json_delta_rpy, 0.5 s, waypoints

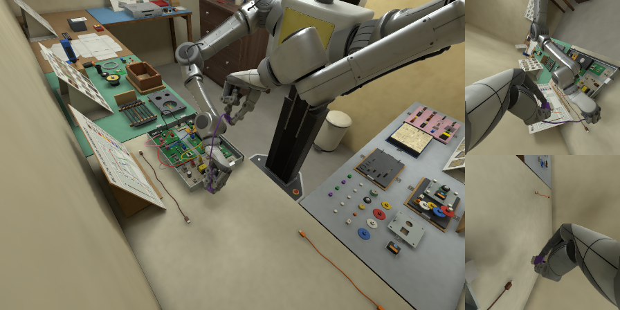R 651 150 113, 68 26 -69, -34 94 2, 5, tips 16 35 134, 18 64 135, 7 49 67, -11 47 60. L 588 150 407, 43 -4 -90, 8 100 0, 6, tips 16 -34 134, 18 -64 136, 7 -48 67, -11 -47 60. Base. Camera 896 491 760, -47 -48 -74, -77 63 7

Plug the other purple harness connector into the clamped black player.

{"right": {"position": {"x": -28.4, "y": -111.4, "z": 37.4}, "rotation": {"roll": 0.3, "pitch": -0.3, "yaw": -6.9}, "grip": 0.00, "thumb": {"thumb_x": 4.6, "thumb_y": 38.5, "thumb_z": -18.8}, "index": {"index_x": 7.3, "index_y": -38.6, "index_z": -22.1}, "middle": {"middle_x": 0.0, "middle_y": 0.0, "middle_z": -0.1}, "ring": {"ring_x": 0.0, "ring_y": 0.1, "ring_z": 0.0}}, "left": {"position": {"x": -6.9, "y": -9.8, "z": -26.1}, "rotation": {"roll": -1.0, "pitch": -7.5, "yaw": 2.1}, "grip": 0.00, "thumb": {"thumb_x": 9.0, "thumb_y": -20.1, "thumb_z": -6.1}, "index": {"index_x": 2.7, "index_y": 21.2, "index_z": -8.2}, "middle": {"middle_x": -0.1, "middle_y": 0.0, "middle_z": -0.5}, "ring": {"ring_x": 0.0, "ring_y": -0.2, "ring_z": -0.1}}}
